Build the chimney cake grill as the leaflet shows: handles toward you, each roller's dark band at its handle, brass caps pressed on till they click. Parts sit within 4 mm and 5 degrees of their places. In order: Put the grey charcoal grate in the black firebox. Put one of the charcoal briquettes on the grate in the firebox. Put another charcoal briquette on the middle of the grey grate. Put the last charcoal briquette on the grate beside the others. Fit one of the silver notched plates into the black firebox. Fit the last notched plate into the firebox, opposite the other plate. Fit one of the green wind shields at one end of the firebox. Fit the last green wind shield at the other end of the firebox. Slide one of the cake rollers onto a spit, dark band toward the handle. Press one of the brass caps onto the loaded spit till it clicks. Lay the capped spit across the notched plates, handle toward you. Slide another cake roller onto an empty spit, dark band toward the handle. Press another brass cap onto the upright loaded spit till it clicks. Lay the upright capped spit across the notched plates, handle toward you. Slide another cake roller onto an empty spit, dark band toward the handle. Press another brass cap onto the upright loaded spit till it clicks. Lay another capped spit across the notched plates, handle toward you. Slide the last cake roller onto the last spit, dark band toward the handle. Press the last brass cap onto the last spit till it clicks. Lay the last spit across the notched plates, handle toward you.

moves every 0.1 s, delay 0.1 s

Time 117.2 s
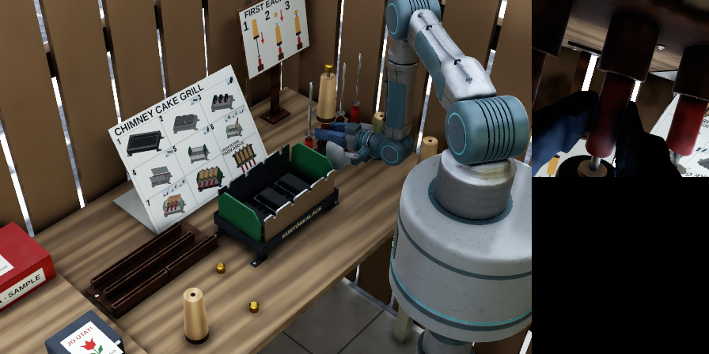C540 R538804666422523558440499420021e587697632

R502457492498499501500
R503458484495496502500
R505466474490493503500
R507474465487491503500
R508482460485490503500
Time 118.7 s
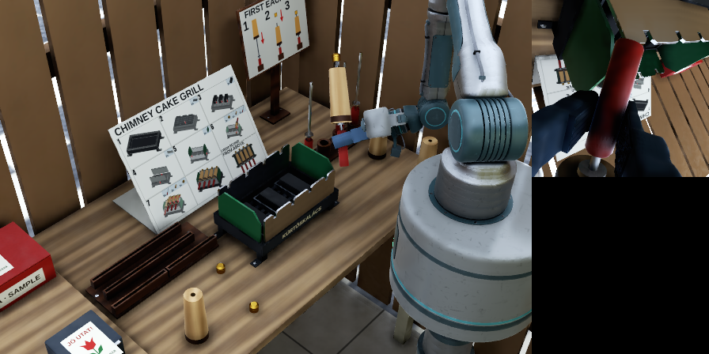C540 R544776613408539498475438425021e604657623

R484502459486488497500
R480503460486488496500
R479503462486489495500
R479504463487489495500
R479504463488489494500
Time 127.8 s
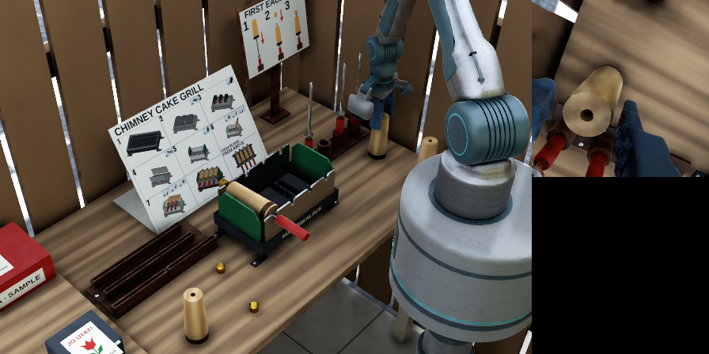C540 R579799661502600504444504417059e588651617

R503507503
R503503503
hold
hold
R500500499501500500460
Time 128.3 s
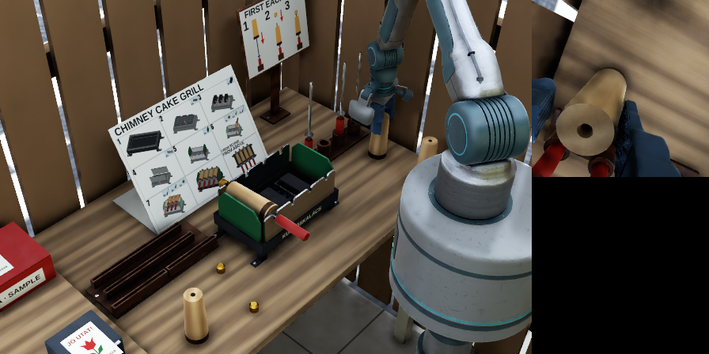C540 R580802662502600504444504417059e588653618

R500500499501500500460
R501500499500500500460
R501500499500500500460
R501500499500500500490
R500500499500500500490
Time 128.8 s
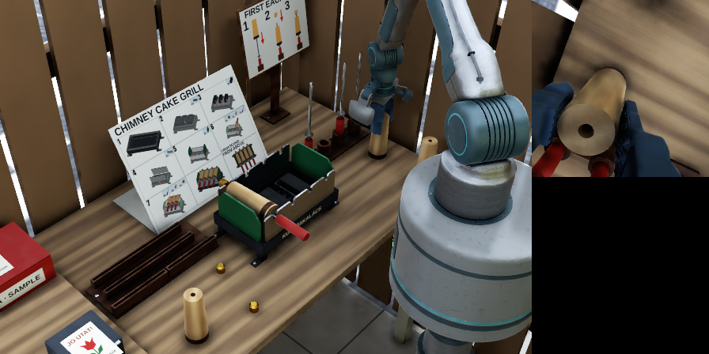C540 R580802662502600504444504417044e588653618

R500500499500500500490
R500492499
R500481499
R499466500500496500500
R497453500499491500500
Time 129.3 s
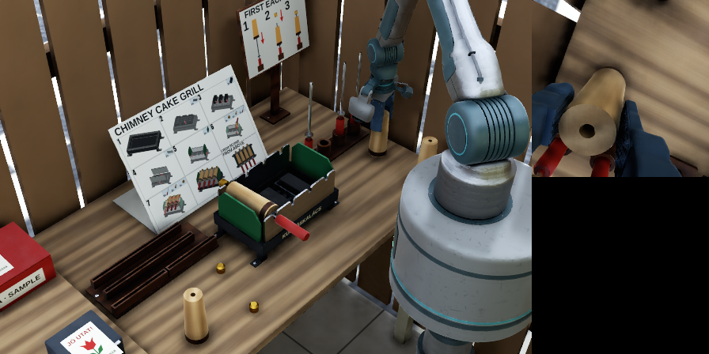C540 R580797662502600504444504417044e589647614

R494445501498487500500
R493444501498485499500
R492445501498484499500
R493445500498485500500
R493445500498485501500
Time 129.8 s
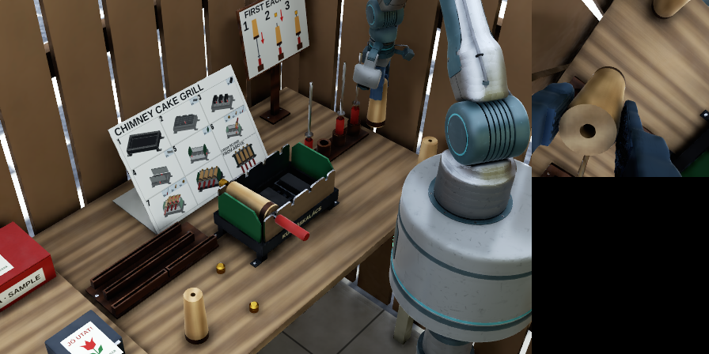C540 R577771663502600502465502407044e590633603

R493445500498484501500
R491445501498484500500
R489446501498485500500
R485448504498485501500
R480451508498485501500
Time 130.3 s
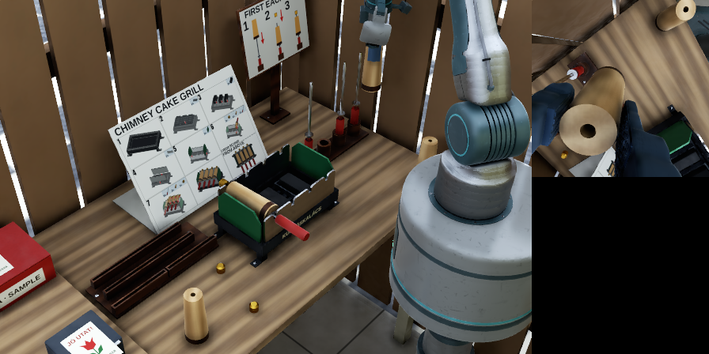C540 R572741664501600498493498400044e592622590

R473464513499487501500
R468478518499489501500
R473494516500493500500
R484504509
R494506502
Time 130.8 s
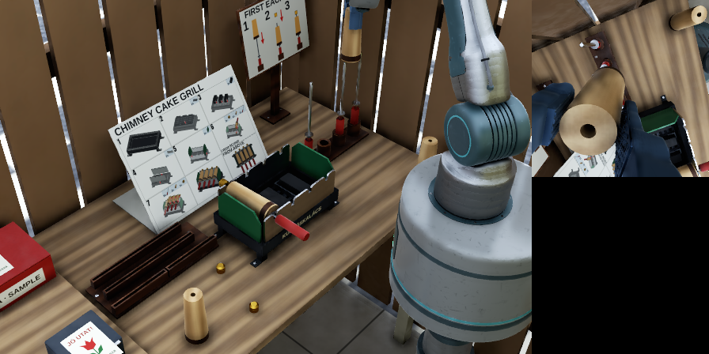C540 R558725672501600495515495401044e587625592

hold
hold
R501500499
hold
R501502499502500501500
R501504498505500502500
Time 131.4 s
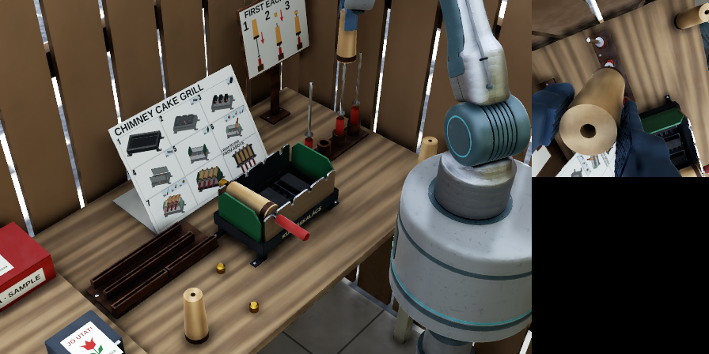C540 R557727673501600496515496401044e586626593

R501507497505500502500
R501509497503500501500
R501513499
R501516499
R501524499
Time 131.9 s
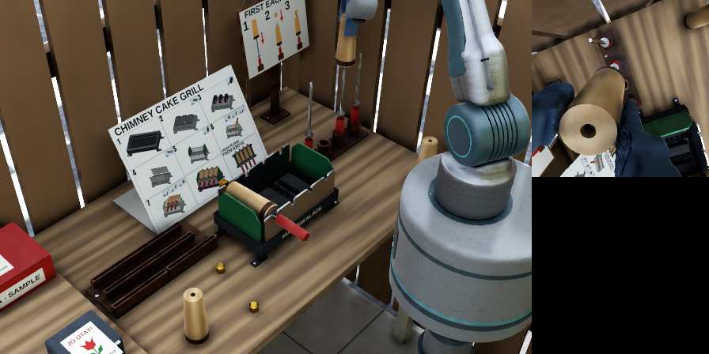C540 R557732672499600501515501401044e587625592

R500534498501500500500
R500542498
R500544499
R501545499
R501545499
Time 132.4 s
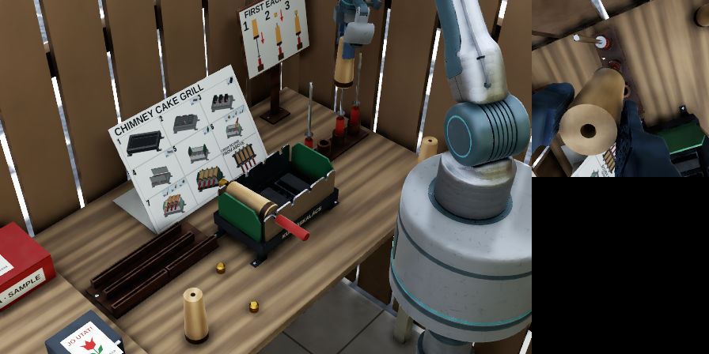C540 R557750672499600502515502401044e584631598

R501541498
R500535498
R500525498
R500516499
R501508499
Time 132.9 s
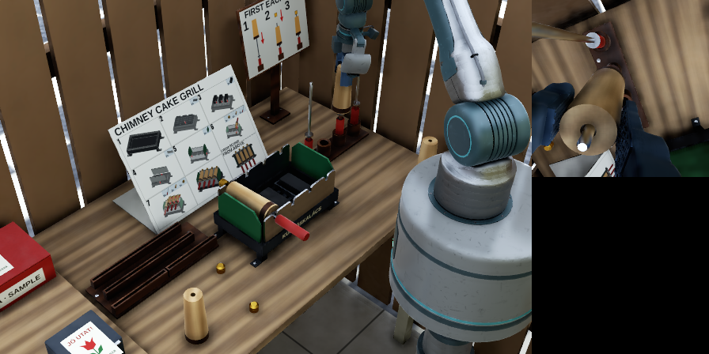C540 R557770672499600502515502401044e581640606

hold
hold
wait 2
R500500499500500500512
hold
hold
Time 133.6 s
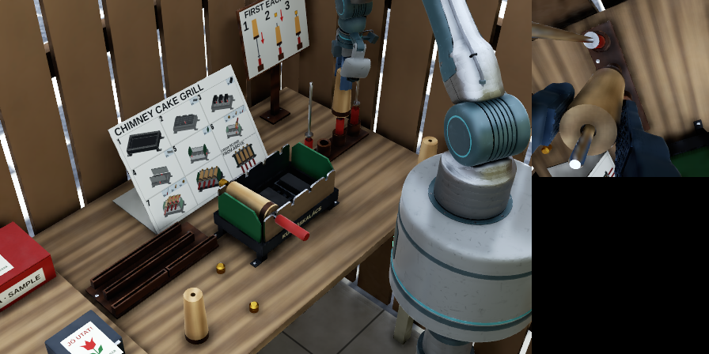C540 R557772672499600502515502401044e581641607

R501500498
hold
hold
R501497499
R501489497
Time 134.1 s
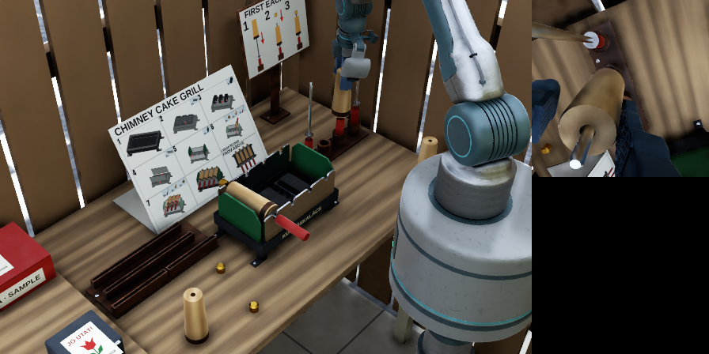C540 R557772672499600502515502401056e581641607

R501480496
R500472496
R498469495
R493470487500501500500
R485474476500504500500
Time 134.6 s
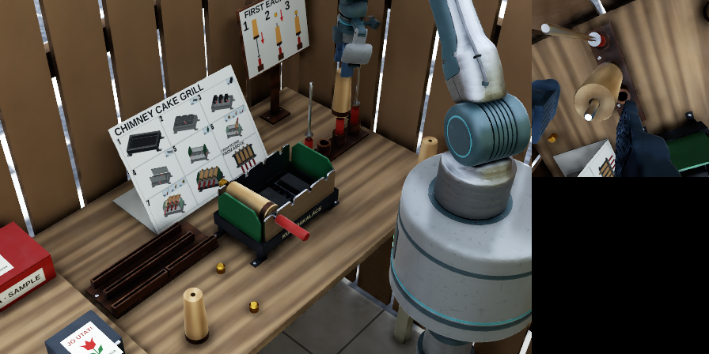C540 R556759671499600502515502401056e583635602

R477480465500508500500
R472485458499513500500
R470490454499516500500
R469495453499518501500
R469500452499519501500
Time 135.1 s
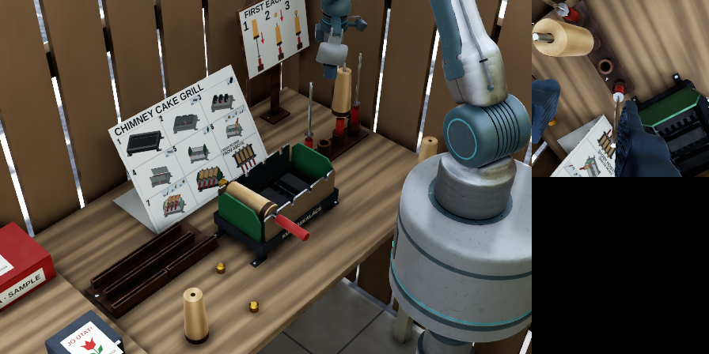C540 R542750651499600502494502400056e579625588

R469503453499519501500
R469506453499519501500
R469509453499519501500
R469512454499519500500
R469513455499519501500
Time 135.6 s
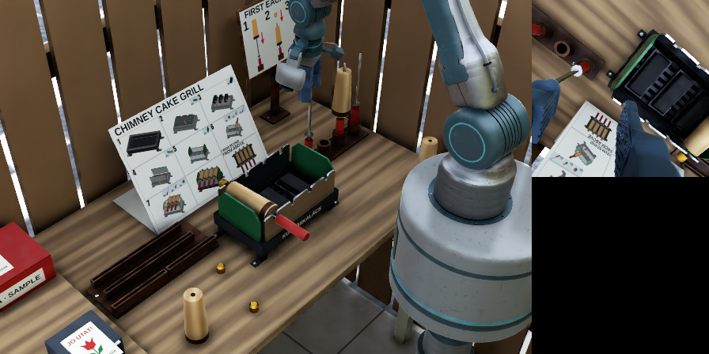C540 R525753627499600502459502409056e571621577

R469515455499519501500
R470515455499519501500
R470517455499519501500
R470517456499519501500
R470518456499519501500
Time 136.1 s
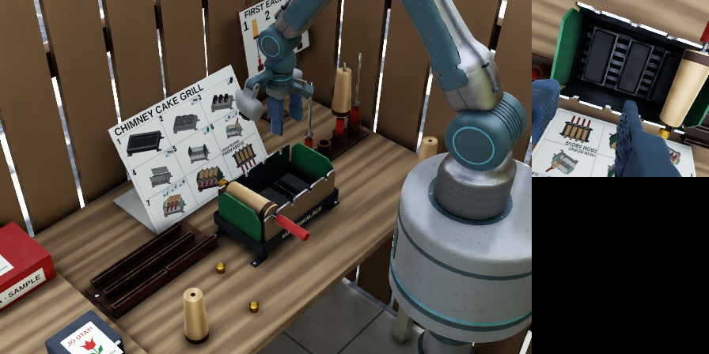C540 R508761603500600502430501429056e559623568

R469518456499519501500
R469518456499519501500
R470518457499519501500
R470519457500519501500
R470520457500519501500
